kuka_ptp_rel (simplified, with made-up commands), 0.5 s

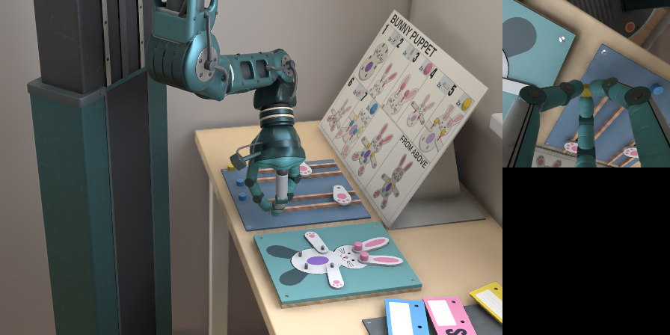R joints -85 -14 89 -28 -104 -46, 142 143 44, -1 0 -100, -66 76 0, 10, tips 0 -13 152, 11 7 152, -12 7 152. Torso joints 835. Base. Camera 722 -1007 831, -42 77 -48, 87 49 3

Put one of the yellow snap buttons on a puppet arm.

PTP_REL {A1 36.20, A2 -0.87, A3 1.80, A4 -10.80, A5 19.56, A6 -29.37}
GRIP(0.0)
